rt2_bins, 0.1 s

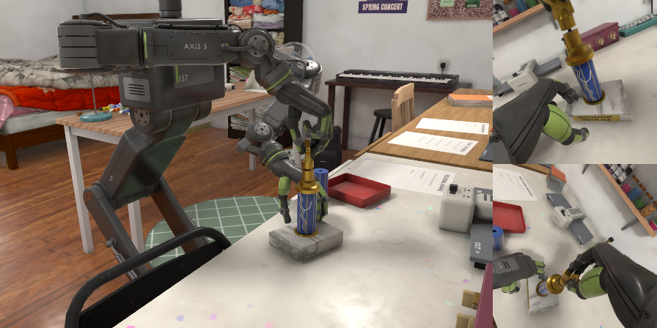R 559 -174 967, 1 1 -100, 83 55 1, 7, tips 15 34 125, 24 56 126, 7 55 126, -10 40 66, -21 39 60. L 524 -129 789, 29 -28 -92, -96 -11 -27, 58, tips 15 -10 124, 24 -83 126, 6 -84 125, -10 -40 66, -22 -39 60. Base. Camera 944 -902 1211, -56 76 -32, 81 59 -2

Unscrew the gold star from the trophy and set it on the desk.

0 128 128 130 129 128 141 255 129 131 127 127 126 127 128 127 127 128 128 126 129 128 126 128 128 128 128 128 128 103 128 128 128 128 128 128 128 128 128 128 128 128 128 128 128 128 128 128
